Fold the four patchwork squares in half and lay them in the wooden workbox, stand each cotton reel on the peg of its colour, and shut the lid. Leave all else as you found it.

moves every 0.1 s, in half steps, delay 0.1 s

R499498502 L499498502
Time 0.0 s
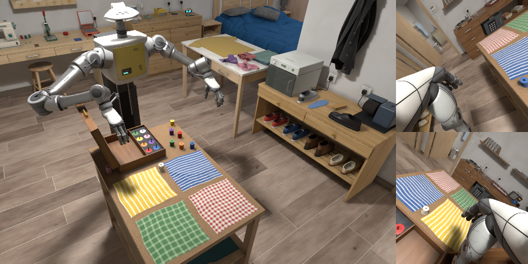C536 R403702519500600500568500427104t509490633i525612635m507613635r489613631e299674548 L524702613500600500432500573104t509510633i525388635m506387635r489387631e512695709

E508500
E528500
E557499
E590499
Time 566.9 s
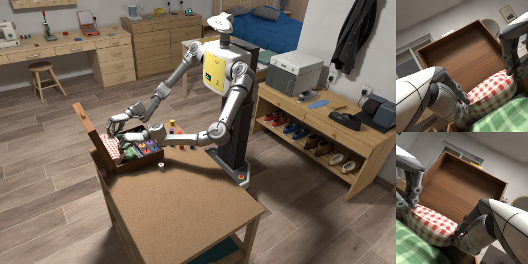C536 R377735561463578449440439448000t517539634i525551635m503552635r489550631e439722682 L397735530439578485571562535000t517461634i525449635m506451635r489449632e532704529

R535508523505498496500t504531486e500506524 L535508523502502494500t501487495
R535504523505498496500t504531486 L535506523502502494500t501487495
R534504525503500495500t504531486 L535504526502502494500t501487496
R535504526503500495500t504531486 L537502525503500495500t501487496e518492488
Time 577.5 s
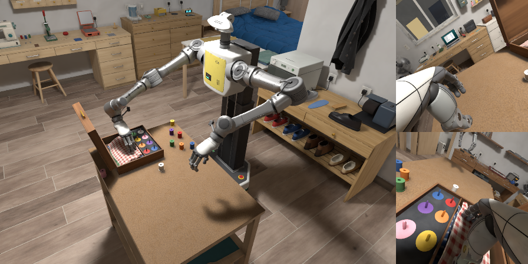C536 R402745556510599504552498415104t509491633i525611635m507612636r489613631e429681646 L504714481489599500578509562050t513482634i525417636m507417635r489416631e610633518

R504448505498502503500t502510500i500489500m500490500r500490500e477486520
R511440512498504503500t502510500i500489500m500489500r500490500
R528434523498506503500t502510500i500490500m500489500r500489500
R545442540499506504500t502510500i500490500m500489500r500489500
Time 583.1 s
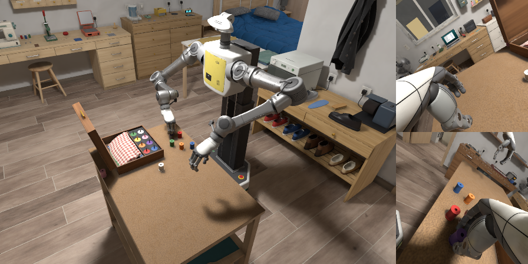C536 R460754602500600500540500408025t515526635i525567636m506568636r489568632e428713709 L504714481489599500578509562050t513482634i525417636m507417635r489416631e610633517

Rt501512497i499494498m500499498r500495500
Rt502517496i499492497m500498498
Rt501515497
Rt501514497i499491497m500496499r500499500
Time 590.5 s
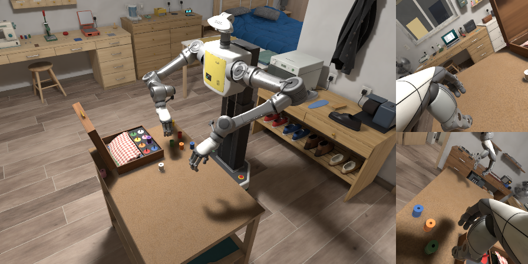C536 R458729566500600500540500408046t513519634i525582635m507582636r489582632e423698670 L504714481489599500578509562050t513482634i525417636m507417635r489416631e610633518

R576516505
R575520507
R575520507
R572524507
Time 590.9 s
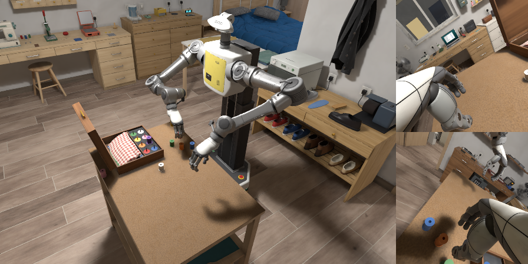C536 R474732566500600500540500408046t513519634i525582635m507582636r489582632e428704666 L504714481489599500578509562050t513482634i525417636m507417635r489416631e610633518

R569530508
R563538506
R553548504
R535554505
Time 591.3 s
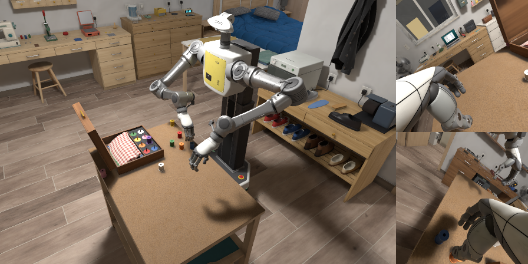C536 R490739567500600500540500408046t513519634i525582635m507582636r489582632e436711663 L504714481489599500578509562050t513482634i525417636m507417635r489416631e610633518

R517556504
R505550503
R501538503
R501524503
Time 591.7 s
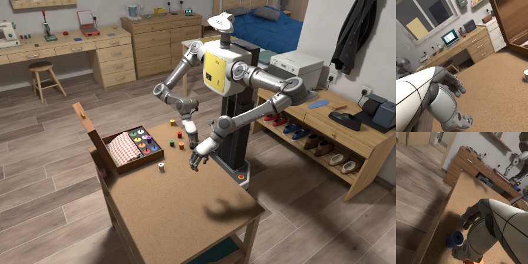C536 R495751568500600500540500408046t513519634i525582635m507582636r489582632e441717665 L504714481489599500578509562050t513482634i525417636m507417635r489416631e610633517

hold
hold
hold
Rt501504500i500498501m500496500r500496500
Rt501506500i500496501m500494500r500495500
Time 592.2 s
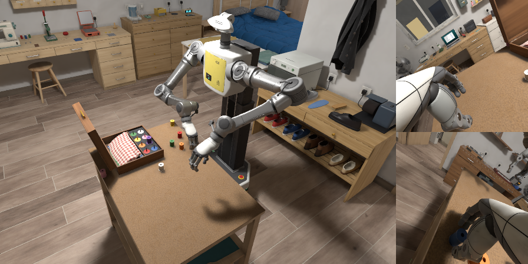C536 R495754568500600500540500408046t513519634i525582635m507582636r489582632e442718666 L504714481489599500578509562050t513482634i525417636m507417635r489416631e610633517

Rt501506500i500495500m500494500r500494500
Rt501505500i500493500m500494500r500494500
Rt501505500i500494500m500494500r500494500
Rt501505500i500494500m500494500r500494500
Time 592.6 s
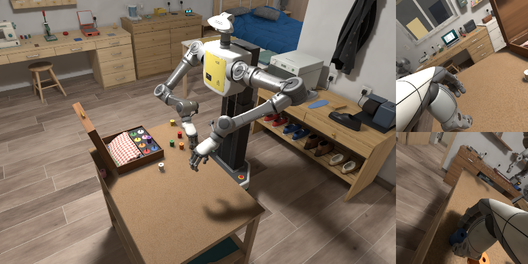C536 R495754568500600500540500408034t514526634i525576636m507575636r489575632e442718666 L504714481489599500578509562050t513482634i525417636m507417635r489416631e610633517

Rt501505500i500493500m500494500r500494500
Rt500501500i500494500m500498500r500494500
Rt500501499i500498499m500498499r500494500
Rt501508498i500497498m500497498
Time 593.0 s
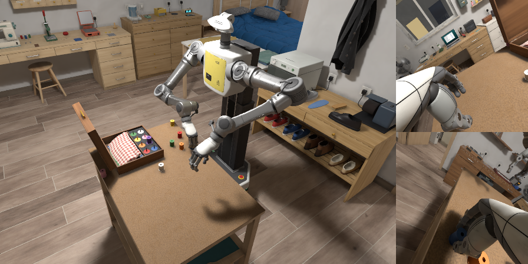C536 R495754568500600500540500408025t515528635i525569636m507570636r489568632e442718666 L504714481489599500578509562050t513482634i525417636m507417635r489416631e610633517

Rt502514496i499495498m500496498
Rt502517496i499493498m500495498
Rt501516496i499492498
Rt501514497
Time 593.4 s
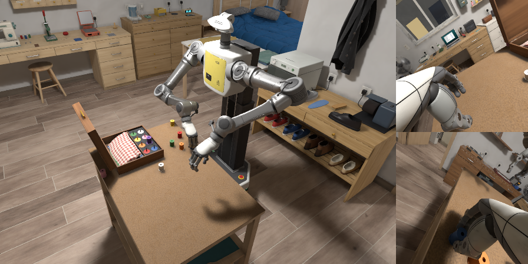C536 R495754568500600500540500408023t515530634i525570635m507569636r489564632e442718666 L504714481489599500578509562050t513482634i525417636m507417635r489416631e610633517

Rt501514496
Rt501514496
Rt501514496
R501494503t501514496
R501484503t501514496
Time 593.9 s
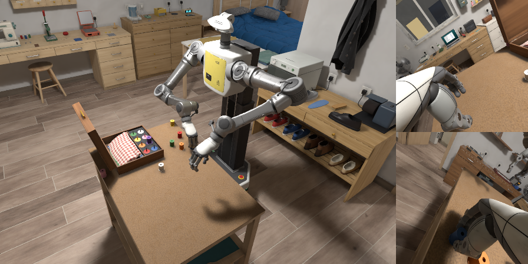C536 R495754568500600500540500408023t515531634i525570635m507569636r489564632e442718666 L504714481489599500578509562050t513482634i525417636m507417635r489416631e610633517

R501470503t501514496
R499456502t501514496
R491446499t501514496
R475440495t501514496
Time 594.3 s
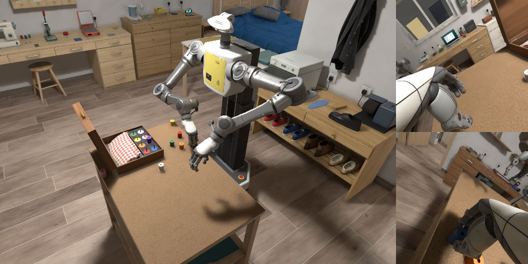C536 R495748568500600500540500408023t515531634i525570635m507569636r489564632e440716665 L504714481489599500578509562050t513482634i525417636m507417635r489416631e610633517

R461442490501500498500t501514496
R447448486t501514496
R438458485t501514496
R435468483t501514496
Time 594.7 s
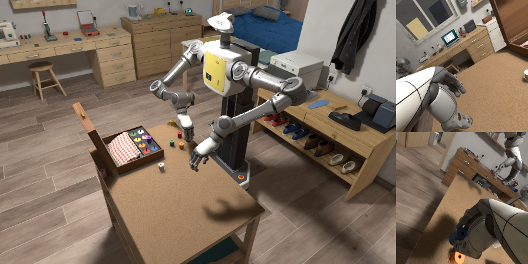C536 R489738566500600500540500408023t515531634i525570635m507570636r489564632e434708662 L504714481489599500578509562050t513482634i525417636m507417635r489416631e610633517

R433474481t501514496
R431480480t501514496
R429484481t501514496
R429486481t501514496
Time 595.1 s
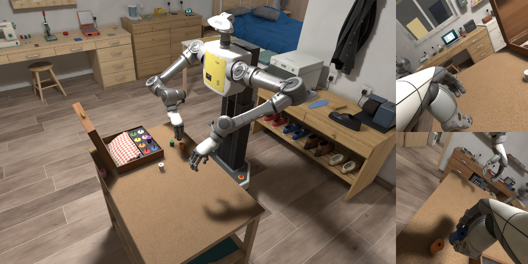C536 R473732561501600500540500408023t515531634i525570635m507570636r489564632e429701662 L504714481489599500578509562050t513482634i525417636m507417635r489416631e610633518

R427486480499500502500t501514496
R427490483t501514496
R429494481t501514496
R429500481t501514496
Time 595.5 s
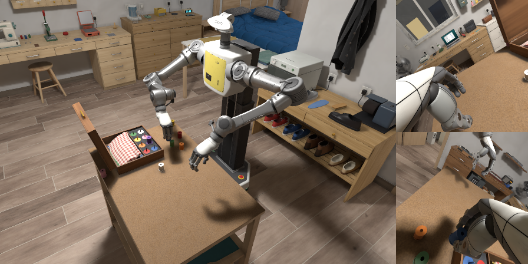C536 R458729556500600500540500408023t515531634i525570635m507570636r489564632e425695662 L504714481489599500578509562050t513482634i525417636m507417635r489416631e610633518

R432504483t501514496
R441512487t501514496
R456514490t501514496
R468514493t501514496
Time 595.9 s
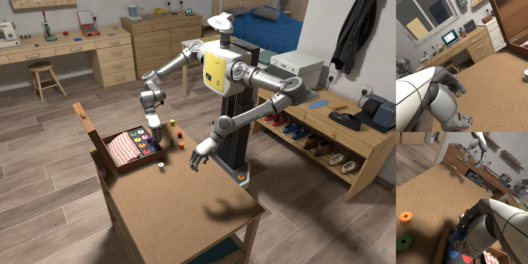C536 R443731552500600500540500408023t515531634i525570635m507570636r489564632e424691661 L504714481489599500578509562050t513482634i525417636m507417635r489416631e610633518

R481508497t501514496
R492502502t501514496
Rt501514496
R501498503t501514496
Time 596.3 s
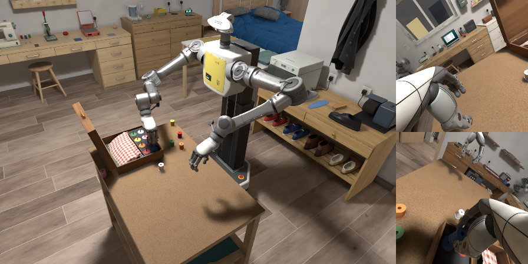C536 R439733551500600500540500408023t515531634i525570635m507570636r489564632e424691660 L504714481489599500578509562050t513482634i525417636m507417635r489416631e610633518

Rt501514496
R501500503t501514496
R501504503t501514496
R502508504t501514496
R503510502t501514496i499491497
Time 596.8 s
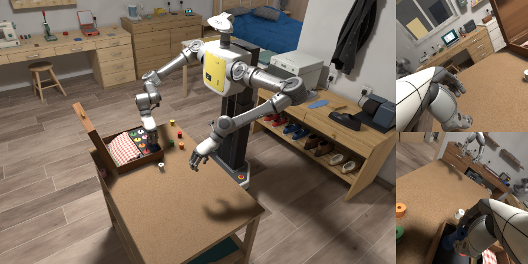C536 R438734551500600500540500408023t515531634i525570635m507570636r489564632e424691661 L504714481489599500578509562050t513482634i525417636m507417635r489416631e610633518

R502510501t501514497
R501510503t501514497
R501510503t501514497
R501510503t501514496
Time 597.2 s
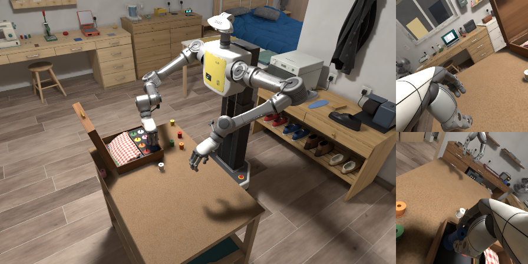C536 R439736551500600500540500408023t515530634i525569635m507569636r489564632e425693661 L504714481489599500578509562050t513482634i525417636m507417635r489416631e610633518

R501510503t501514496
R502510504t501514496
R501510503t501514496
R501508503t501514496
